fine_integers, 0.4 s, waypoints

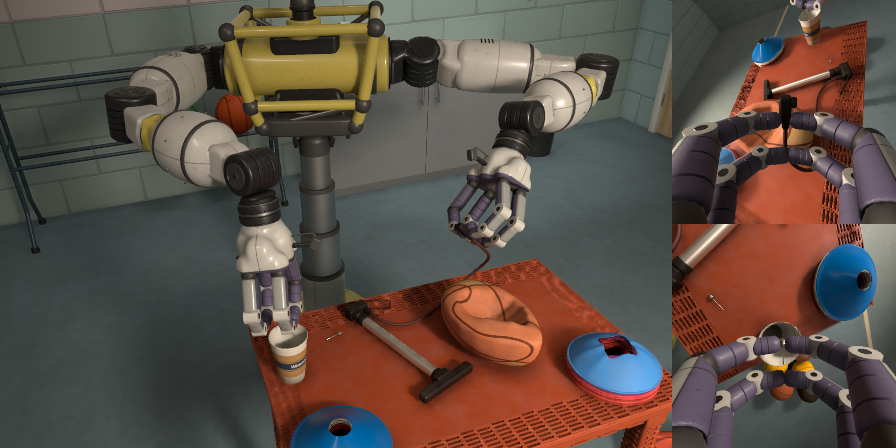R 925 10 851, 24 10 -97, 97 -3 24, 3, tips 30 -16 210, 29 13 210, -29 10 209, -29 -10 209. L 693 443 913, 64 -37 -67, -74 -55 -40, 10, tips 30 19 211, 29 -16 210, -29 -1 207, -29 17 208. Camera 1855 216 1639, -86 -7 -50, -6 100 -4
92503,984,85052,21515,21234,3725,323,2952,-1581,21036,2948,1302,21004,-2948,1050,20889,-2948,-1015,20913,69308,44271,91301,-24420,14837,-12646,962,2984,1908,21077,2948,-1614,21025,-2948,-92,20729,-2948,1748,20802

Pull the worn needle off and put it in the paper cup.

92504,983,85057,21514,21235,3723,2790,2952,-2755,21095,2948,2617,21000,-2948,2367,20968,-2948,-2394,21014,69306,44277,91308,-24423,14836,-12650,0,2902,-455,19596,3148,1686,18728,-2948,2507,18756,-2948,-1102,19026
